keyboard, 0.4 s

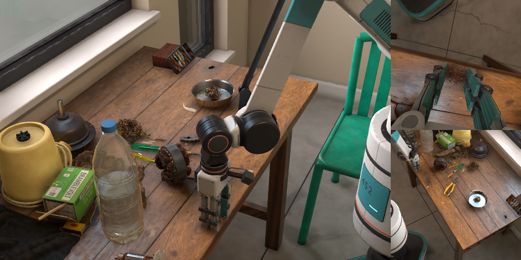R 21 949 983, 0 100 0, -47 0 -88, 42. Camera 970, -2 57 82, 100 3 0

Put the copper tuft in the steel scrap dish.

> d1 r32 w2 x10
